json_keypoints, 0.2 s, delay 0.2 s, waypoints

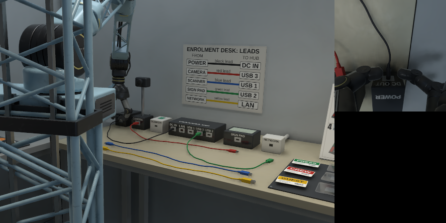R 819 117 40, -1 5 -100, 35 93 5, 28, tips 0 -27 158, 30 125 157, 0 24 160, -30 124 158. Camera -802 -481 419, 96 21 -19, 21 -98 2
{"arm": {"points": [820.2, 110.7, 159.7, 810.9, 94.5, 38.8, 827.8, 139.2, 41.0], "thumb": [0.0, -26.7, 158.0], "index": [30.3, 124.8, 156.7], "middle": [0.0, 24.5, 160.4], "ring": [-30.3, 123.7, 158.0]}}

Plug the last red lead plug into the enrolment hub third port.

{"arm": {"points": [793.2, 96.8, 197.3, 784.1, 80.6, 76.3, 800.5, 125.3, 78.5], "thumb": [0.0, -26.7, 157.8], "index": [30.3, 124.7, 156.8], "middle": [0.0, 24.0, 160.4], "ring": [-30.3, 125.1, 157.4]}}
